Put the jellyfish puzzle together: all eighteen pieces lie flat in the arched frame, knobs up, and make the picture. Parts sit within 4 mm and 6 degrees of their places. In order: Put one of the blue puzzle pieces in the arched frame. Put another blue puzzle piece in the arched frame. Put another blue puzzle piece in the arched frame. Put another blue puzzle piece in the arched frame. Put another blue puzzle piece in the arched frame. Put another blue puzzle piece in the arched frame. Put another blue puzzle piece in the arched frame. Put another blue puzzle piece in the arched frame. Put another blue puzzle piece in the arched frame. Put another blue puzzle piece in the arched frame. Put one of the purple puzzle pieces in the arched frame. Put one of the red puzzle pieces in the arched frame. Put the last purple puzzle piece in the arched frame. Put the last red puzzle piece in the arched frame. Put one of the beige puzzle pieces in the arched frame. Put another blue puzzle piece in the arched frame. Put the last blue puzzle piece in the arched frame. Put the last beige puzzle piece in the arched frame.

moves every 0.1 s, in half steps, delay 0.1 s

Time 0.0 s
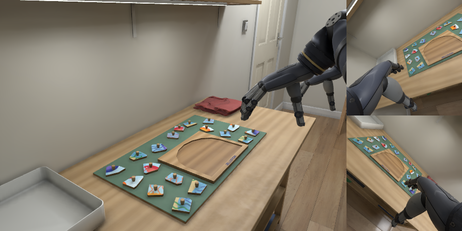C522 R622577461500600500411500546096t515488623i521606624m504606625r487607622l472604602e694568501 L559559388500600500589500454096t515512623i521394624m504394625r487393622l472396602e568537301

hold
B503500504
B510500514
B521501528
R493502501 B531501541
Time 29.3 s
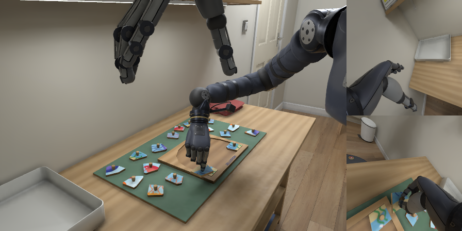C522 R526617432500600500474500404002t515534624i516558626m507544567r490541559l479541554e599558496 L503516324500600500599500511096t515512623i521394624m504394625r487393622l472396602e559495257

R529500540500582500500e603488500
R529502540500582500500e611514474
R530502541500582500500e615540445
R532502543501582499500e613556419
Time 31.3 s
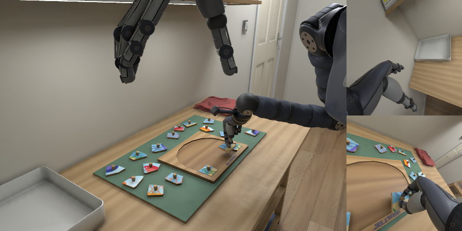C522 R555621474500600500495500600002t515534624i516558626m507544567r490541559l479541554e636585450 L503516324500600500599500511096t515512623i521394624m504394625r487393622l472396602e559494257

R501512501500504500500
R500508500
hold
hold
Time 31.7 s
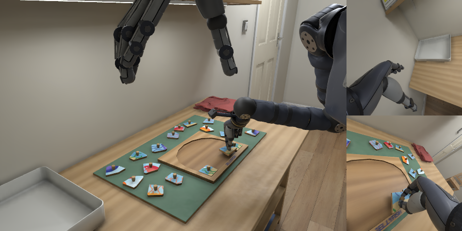C522 R555624474500600500498500600002t515534624i516558626m507544567r490541559l479541554e636586449 L503516324500600500599500511096t515512623i521394624m504394625r487393622l472396602e559495257

hold
R503502500500496500500
R503504500500494500500
R501508501500494500500
R500512500
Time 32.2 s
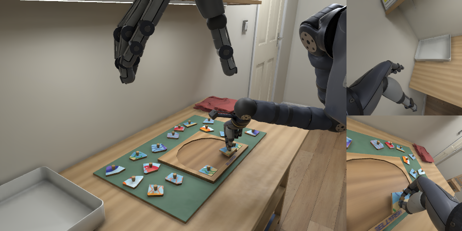C522 R555624474500600500495500600002t515534624i516558626m507544567r490541559l479541554e638585449 L503516324500600500599500511096t515512623i521394624m504394625r487393622l472396602e559495257

R503512500500500500500
R506508500t500504499i501495498r500501499
R503504500t500501500i500498500r500501500
R500504500t500499500i500501500r500499500
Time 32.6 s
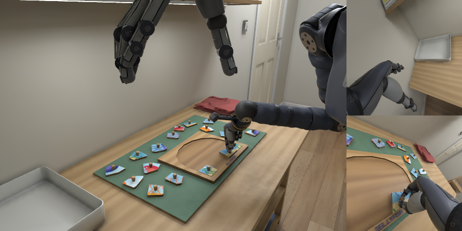C522 R556627474500600500494500600002t515534624i516558626m507544567r490541559l479541554e638584449 L503516324500600500599500511096t515512623i521394624m504394625r487393622l472396602e559495257

R500502500t500498500i500502500r500499500
Rt500497500i500503500
Rt500496500i499504500
Rt500498500i499505500m500500502r500500502l500499501
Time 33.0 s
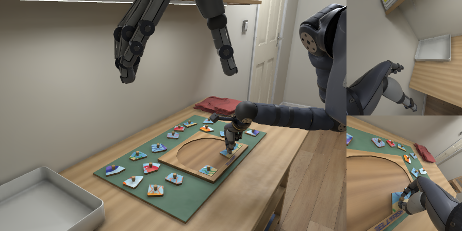C522 R556627474500600500494500600006t515531625i516560626m507544567r491540559l479541554e638584449 L503516324500600500599500511096t515512623i521394624m504394625r487393622l472396602e559495257

Rm500500504
R500498500t500499500m500500505l500499502
R500488500t500498500i500503500m499500505r500500502
R499476501m499500502l500500502
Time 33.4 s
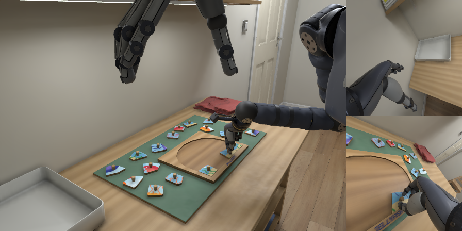C522 R556626474500600500494500600010t515529625i515565626m507543571r491540561l478540555e638584449 L503516324500600500599500511096t515512623i521394624m504394625r487393622l472396602e559495257

R495466512500496500500m500500502r500500502
R490464526500492500500r500500502l500500502
R477476549500486500500e488488546
R466488569500480500500m500500501r499500502l500500502e486482560
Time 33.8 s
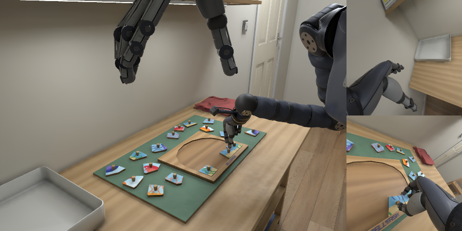C522 R554620478500600500490500600012t515528625i515567626m507543573r491540564l478540557e636583455 L503516324500600500599500511096t515512623i521394624m504394625r487393622l472396602e559494257

R457496591500474500500r499500502e482476567
R452498605500470500500e480472572
R451498610500468500500r500500501e478466572
R451500610500466500500l501499501e476464570
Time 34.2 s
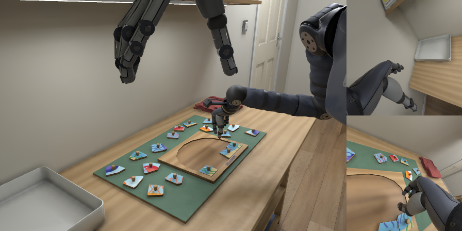C522 R544619498500600500470500595012t515528625i515567626m507543574r490540566l478540559e632577470 L503516324500600500599500511096t515512623i521394624m504394625r487393622l472396602e559494257

R450500611501466501500e470462568
R450500611501468501500e465460565
R448498610500468503500e459456563
R450498608500468503500
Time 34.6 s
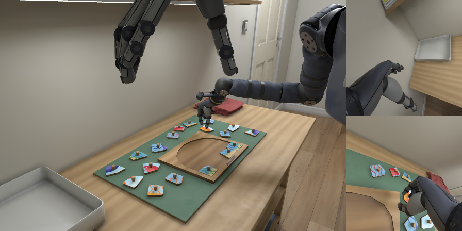C522 R533619523501600500447501585012t515528625i515567626m507543574r490540566l479539560e624568485 L503516324500600500599500511096t515512623i521394624m504394625r487393622l472396602e559494257

R455500600501472501500
R461502587501476501500
R470510565501480501500
R479520546501486501500
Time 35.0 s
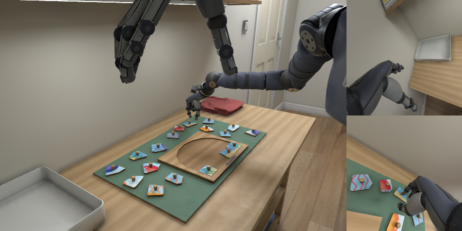C522 R523619543500600499431501573013t515528625i515567626m507543574r490540566l479539560e612560494 L503516324500600500599500511096t515512623i521394624m504394625r487393622l472396602e559494257

R490522526501492501500
R496518513501496501500
R499512504
R500508500
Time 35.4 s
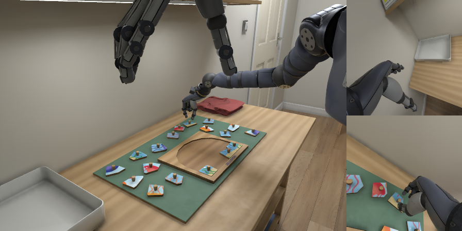C522 R521623548500600500427500568013t515528625i515567626m507543574r490540566l479539560e609560495 L503516324500600500599500511096t515512623i521394624m504394625r487393622l472396602e559494257

hold
hold
hold
R501512501i500499500
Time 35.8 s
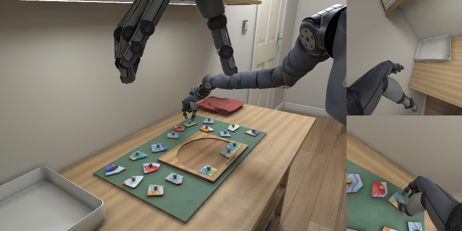C522 R521624548500600500427500568013t515528625i515567626m507543574r490540566l479539560e609560495 L503516324500600500599500511096t515512623i521394624m504394625r487393622l472396602e559494257

R504526501t500501500i500498500
R503524500
R500516500t500505500i500494500
R500508500t500505500i500493500
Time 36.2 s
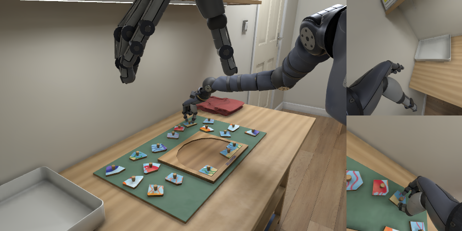C522 R521628548500600500427500568011t515529625i515565626m507543574r490540566l479539560e608562494 L503516324500600500599500511096t515512623i521394624m504394625r487393622l472396602e559494257

Rt500505500i500493500
Rt500505500i501492500
R500500500t500505500i501492500
Rt500503499i501494498
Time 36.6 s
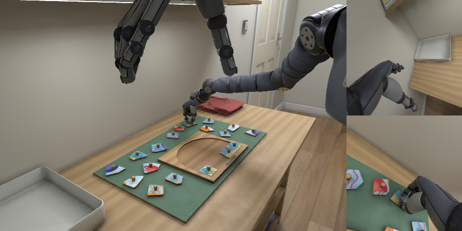C522 R521629548499600500427500568003t515533625i516558627m507543574r490540566l479539560e607562493 L503516324500600500599500511096t515512623i521394624m504394625r487393622l472396602e559494257

Rt501506498i502492497m500500497r500500497l500500498
R500500500t501507497i501494497
R500490500i500496498m500500497r500500497l501500497
R501476499i500497498m500500497r500500497l501501497
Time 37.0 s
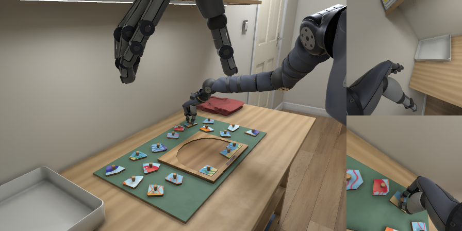C522 R521629548500600500427500569003t515531625i516554626m507543572r490540564l479539558e608562494 L503516324500600500599500511096t515512623i521394624m504394625r487393622l472396602e559494257

R504464487500498500500
R506462470i500497498m500500497r500501497l500501498
R510466447500496500500i500497498m500500497l500501498
R515472424499494499500i500498498
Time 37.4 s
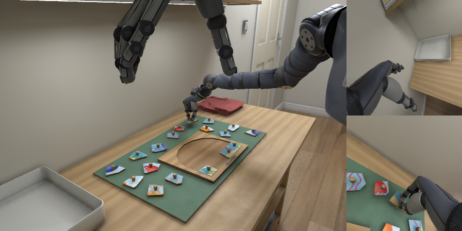C522 R522621544499600500426499568003t515531625i516554626m507543568r490541561l479540555e614561494 L503516324500600500599500511096t515512623i521394624m504394625r487393622l472396602e559494257

R520478401499492499500e556504483
R523484386500490500500
R524492379500490500500
R523498377499490499500t501506499i501493498m500501499r500501499
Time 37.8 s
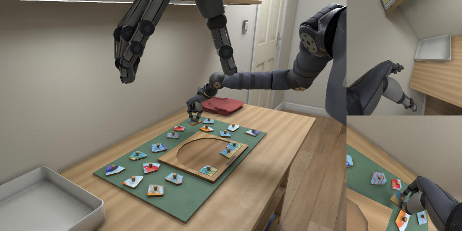C522 R527617522500600501422499563002t515534624i516557626m507544567r490541560l479541554e626563488 L503516324500600500599500511096t515512623i521394624m504394625r487393622l472396602e559494257

R523500377499490499500
R524502379499490499500
R524502379499490499500e532518465
R524500379497490500500e527518465
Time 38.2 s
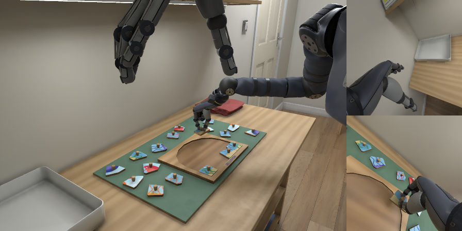C522 R532617495500600501418500557003t515534624i516557626m507545566r490542559l479541554e634568480 L503516324500600500599500511096t515512623i521394624m504394625r487393622l472396602e559494257

R524500379499490501500e524520462
R523502380500492500500e518522460
R521508392499492499500
R517516407499492499500
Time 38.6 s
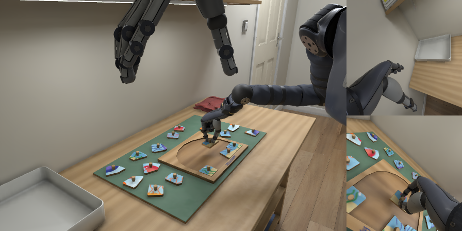C522 R538617469500600501414499552003t515534624i516557626m507545566r490542559l479541554e639573471 L503516324500600500599500511096t515512623i521394624m504394625r487393622l472396602e559494257

R514522429499494499500
R509522449
R506520470500498500500
R505518486500498500500
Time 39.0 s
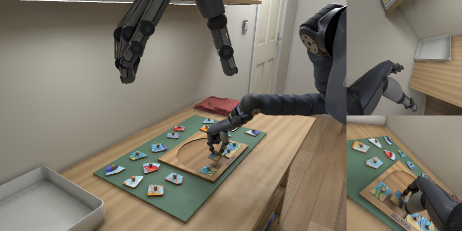C522 R540621455500600500413500549003t515534624i516557626m507545566r490542559l479541554e640577463 L503516324500600500599500511096t515512623i521394624m504394625r487393622l472396602e559494257

R501512496
R500506500
R500502500
hold
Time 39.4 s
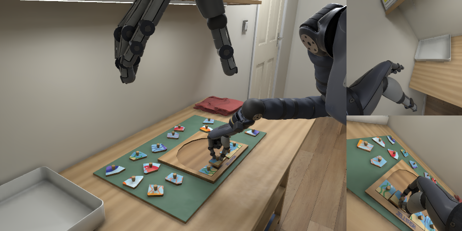C522 R541624454500600500412500548003t515534624i516557626m507545566r490542559l479541554e641577463 L503516324500600500599500511096t515512623i521394624m504394625r487393622l472396602e559494257

hold
R499504501
R500508503
R500510503
R500512500
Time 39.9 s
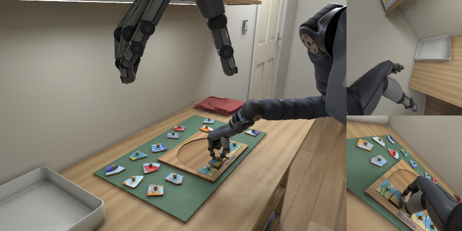C522 R541625454500600500412500548003t515534624i516557626m507545566r490542559l479541554e641577463 L503516324500600500599500511096t515512623i521394624m504394625r487393622l472396602e559494257

R500512497
R500508494t501504499i501495499
R501506496t500501500i500498500
Rt500499500i500501500
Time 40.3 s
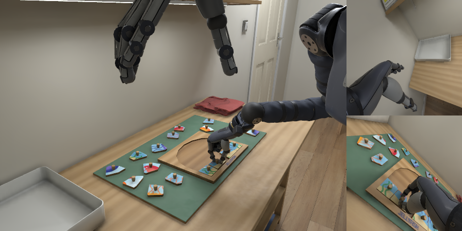C522 R541627453500600500412500548003t515533624i516557626m507545566r490542559l479541554e641577461 L503516324500600500599500511096t515512623i521394624m504394625r487393622l472396602e559494257

R500502500t500498500i500502500
Rt500497500i500503500
Rt500496500i499505500
Ri499507499m500500502r500500502l500499502
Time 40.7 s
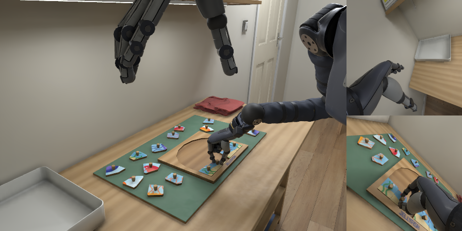C522 R541627453500600500412500548006t515531625i516559626m507545566r490542559l479541554e641578461 L503516324500600500599500511096t515512623i521394624m504394625r487393622l472396602e559494257

Rt500500499m500501504r500500503l500498503
Rt500501500m500499506r500500504
R500498500t500499500i500503500l501499503
R500488500t500498500i500501500m499499504
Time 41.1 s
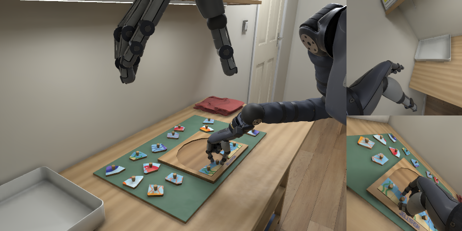C522 R541627453500600500412500548011t515529624i515566625m507544571r490541562l478539556e641578461 L503516324500600500599500511096t515512623i521394624m504394625r487393622l472396602e559494257

R499474501r500500502
R489466503500504500500m500500502l500500501
R475464507500508500500m500500501l500500501e466516507
R451474512500516500500r500499501e438532500
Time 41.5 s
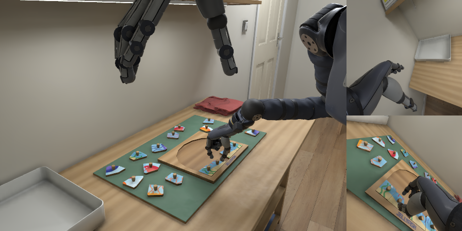C522 R539622454500600500413500550013t515528624i515566625m506543574r490541564l479539558e637579463 L503516324500600500599500511096t515512623i521394624m504394625r487393622l472396602e559494257

R427486517500524500500
R406494522500530500500r500499501
R395498526500534500500
R389500529500536500500
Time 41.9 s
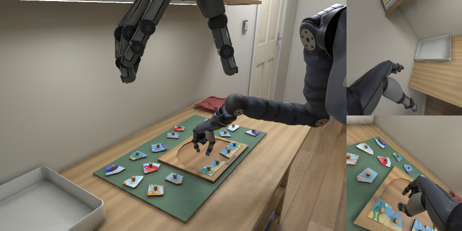C522 R522619458500600500425500566013t515528624i515566625m506543574r490540565l479539559e615589457 L503516324500600500599500511096t515512623i521394624m504394625r487393622l472396602e559494257

R389500529500536500500e367518473
R388498528500536500500
R389498529501536501500
R389498529501536501500
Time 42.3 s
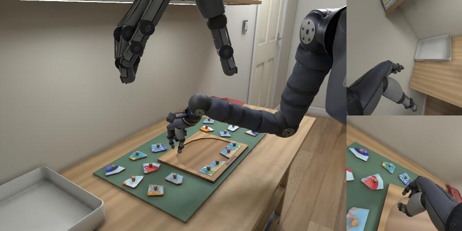C522 R497619464500600499445501584013t515528624i515566625m506543574r490540566l479539559e585591451 L503516324500600500599500511096t515512623i521394624m504394625r487393622l472396602e559494257

R391500527501536501500
R402500524501532501500
R416502521501528501500
R436510517501522501500
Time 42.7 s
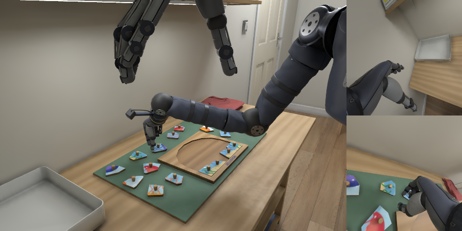C522 R475619470500600499468501595013t515528624i515566625m506543574r490540566l479539559e560583444 L503516324500600500599500511096t515512623i521394624m504394625r487393622l472396602e559494257

R452518513501514501500
R473522508501508501500
R489518503501504501500
R496512502499502501500
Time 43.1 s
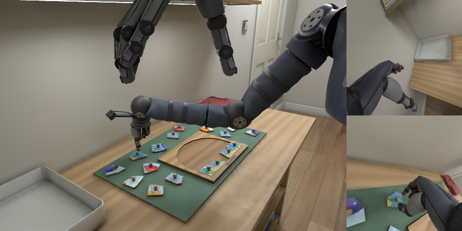C522 R466623472500600500478500598013t515528624i515566625m506543574r490540566l479539559e552578442 L503516324500600500599500511096t515512623i521394624m504394625r487393622l472396602e559494257

R500506500
R500502500500500500500
hold
hold
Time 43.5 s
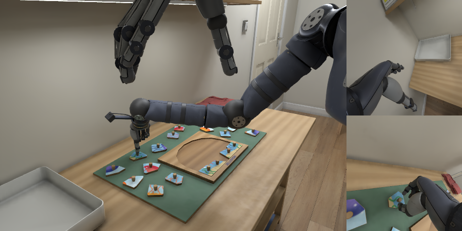C522 R465624472500600500479500598013t515528624i515566625m506543574r490540566l479539559e552578442 L503516324500600500599500511096t515512623i521394624m504394625r487393622l472396602e559494257

hold
R501514501i500499500
R501526501i500499500
R503524500t501504499i501495499m500500499r500500499l500501500
